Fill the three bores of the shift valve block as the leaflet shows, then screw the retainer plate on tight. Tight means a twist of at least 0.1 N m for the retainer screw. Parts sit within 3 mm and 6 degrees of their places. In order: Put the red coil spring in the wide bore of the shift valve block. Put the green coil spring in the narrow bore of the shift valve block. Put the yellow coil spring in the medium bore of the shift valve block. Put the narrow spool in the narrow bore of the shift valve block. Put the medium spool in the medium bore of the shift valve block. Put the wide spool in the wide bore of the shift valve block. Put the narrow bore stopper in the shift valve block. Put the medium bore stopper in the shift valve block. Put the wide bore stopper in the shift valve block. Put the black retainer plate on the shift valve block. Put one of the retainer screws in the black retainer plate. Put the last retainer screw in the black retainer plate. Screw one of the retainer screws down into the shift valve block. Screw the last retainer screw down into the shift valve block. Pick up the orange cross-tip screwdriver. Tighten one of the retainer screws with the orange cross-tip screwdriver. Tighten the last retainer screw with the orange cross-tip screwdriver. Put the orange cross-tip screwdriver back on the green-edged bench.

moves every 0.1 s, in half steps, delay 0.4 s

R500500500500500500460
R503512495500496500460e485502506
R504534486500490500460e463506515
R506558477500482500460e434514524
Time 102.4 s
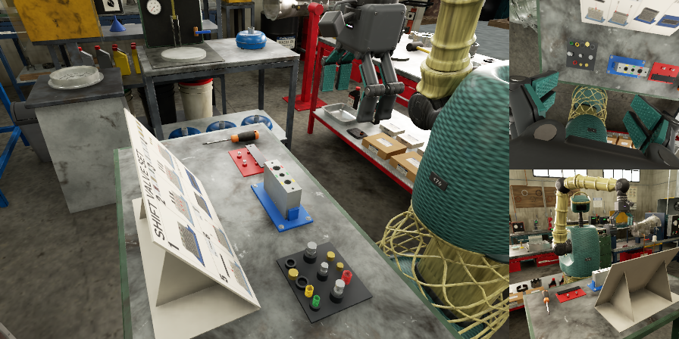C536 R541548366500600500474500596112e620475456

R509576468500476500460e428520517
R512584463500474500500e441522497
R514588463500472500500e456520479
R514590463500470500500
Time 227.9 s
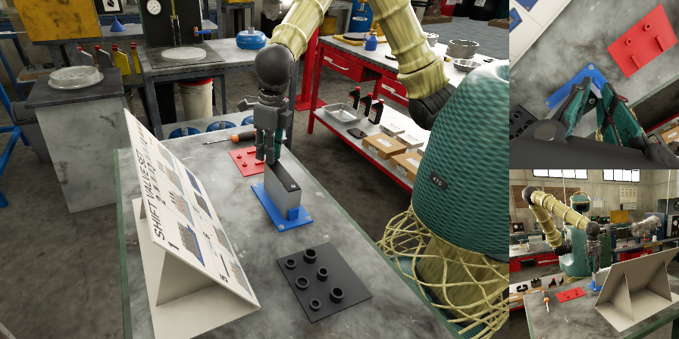C536 R511606416497600501535500594021e572498508

R507500488500388500500e460554535
R509502489499388498500e463554532
R512502492499388498500e465552529
R513500494500388500500e468550526
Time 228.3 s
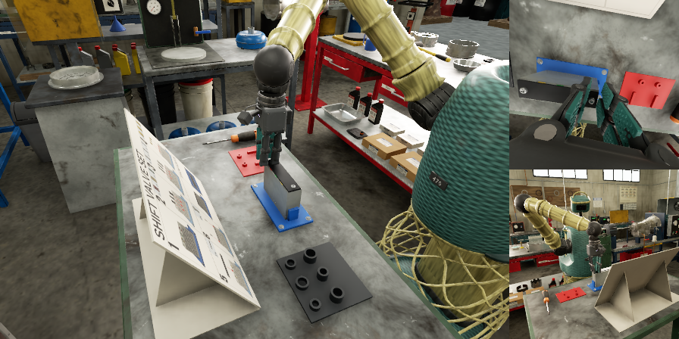C536 R511606413497600499453499588021e562510517

R513500496500388500500e471548523
R514500498499388498500e473548522
R513500502499388498500e477544519
R514500504500390500500e478542519
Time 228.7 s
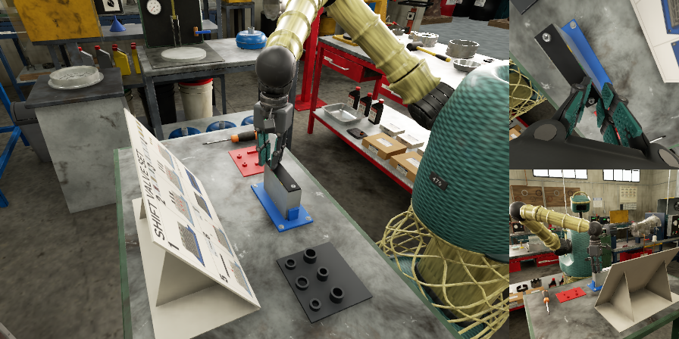C536 R513606412499600498403499524021e555521523

R512502507500392500500e480542516
R509502508499394498500e482540516
R507500508499394498500e484538515
R505500511500394500500e486538515
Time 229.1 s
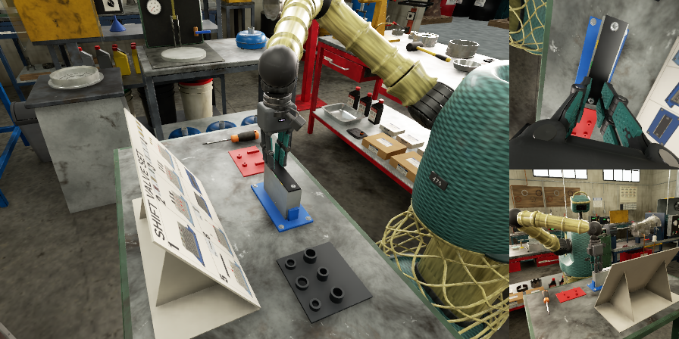C536 R516606412501600498417499444021e549531528

R504500513500394500500e485538513
R500500513502392499500e484536511
R497502511502392499500e486534508
R495502510500396500500e488532508
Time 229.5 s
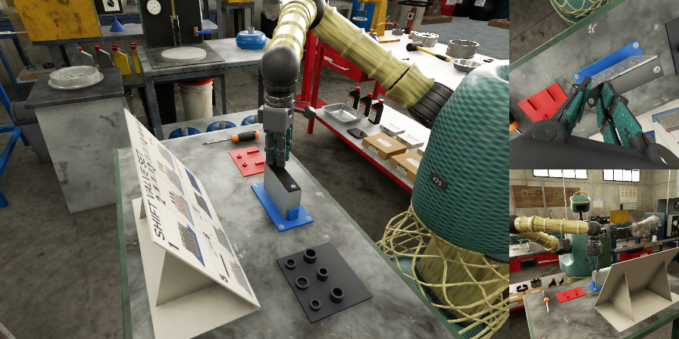C536 R517606414502600499482500402021e546540531

R494500508500410500500e492526507
R497500505499448498500
hold
hold
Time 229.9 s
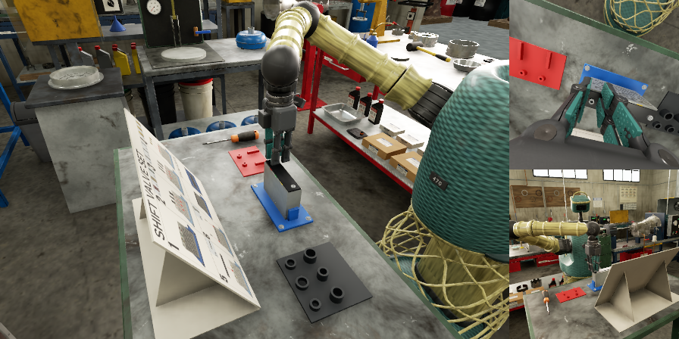C536 R517606417502600502558500418021e543547534

hold
hold
R501500498500500500479
hold
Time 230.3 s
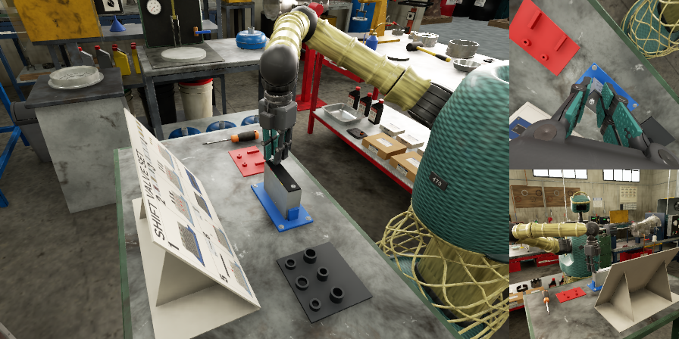C536 R516606418502600502575500434021e542549534

R500500500
hold
R501500498501514502500
R505500494501554502500
R507500490500588500500e508474493
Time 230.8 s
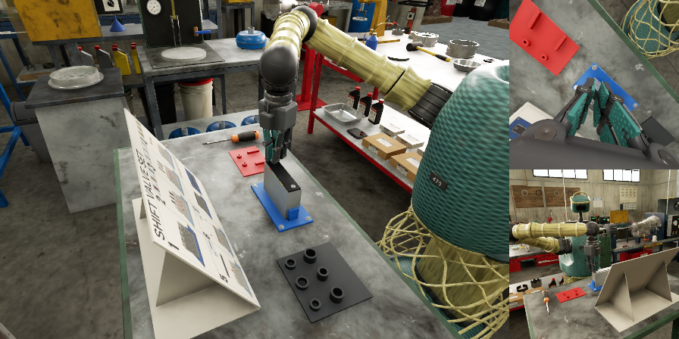C536 R516606418502600502575500434009e542549534

R507500488500604500500e508474491
R504500486500606500500e512468490
R502500485498606501500e514466490
R498500486498606501500e513468488
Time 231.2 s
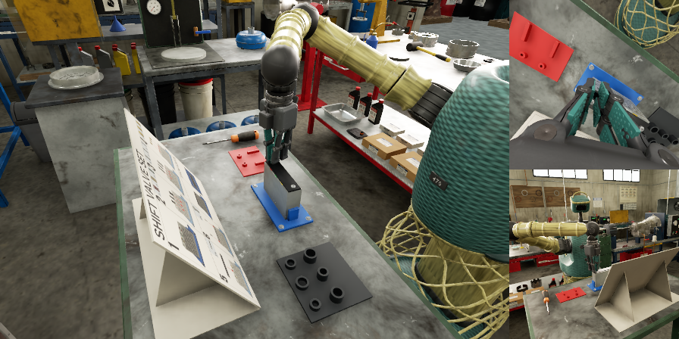C536 R517606417502600501547500411009e544546533

R496500487498606501500e515466487
R494500487500606500500e516462485
R491500490500608500500e518460484
R489500491501610502500e520458484
